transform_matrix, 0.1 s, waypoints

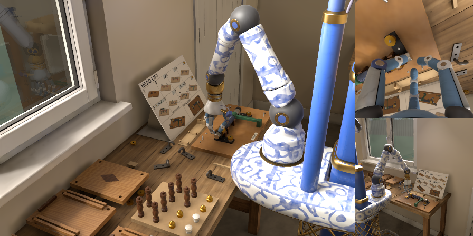R 381 -142 81, 1 0 -100, 84 54 1, 26, tips 0 -24 146, 14 8 144, -20 12 146. Base. Camera -153 1141 893, 43 -77 -47, -88 -46 -5
matrix: -0.539 0.842 0.010 0.381 0.842 0.539 -0.002 -0.142 -0.007 0.007 -1.000 0.081; gripper: 0.026; thumb: 0.000 -0.024 0.146; index: 0.014 0.008 0.144; middle: -0.020 0.012 0.146
base: 0.000 0.000 0.000

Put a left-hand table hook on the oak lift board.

matrix: -0.750 0.661 0.011 0.421 0.661 0.750 0.000 -0.095 -0.009 0.007 -1.000 0.100; gripper: 0.025; thumb: 0.000 -0.022 0.145; index: 0.016 0.009 0.145; middle: -0.017 0.010 0.145
